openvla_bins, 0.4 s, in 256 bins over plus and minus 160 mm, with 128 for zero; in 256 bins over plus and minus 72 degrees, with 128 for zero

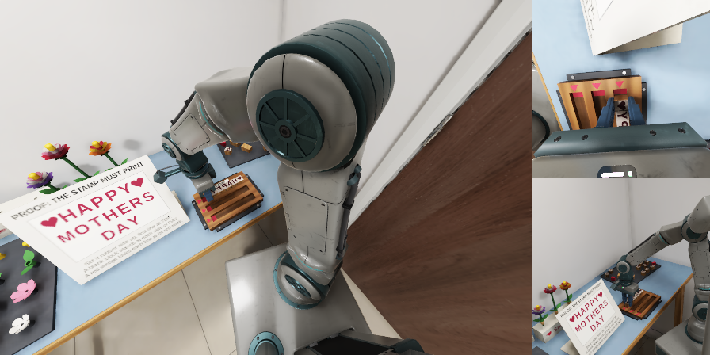R -194 56 588, 0 62 78, -56 -65 51, 23. Camera 530, 0 -62 -79

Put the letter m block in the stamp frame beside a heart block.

128 125 124 128 128 128 88
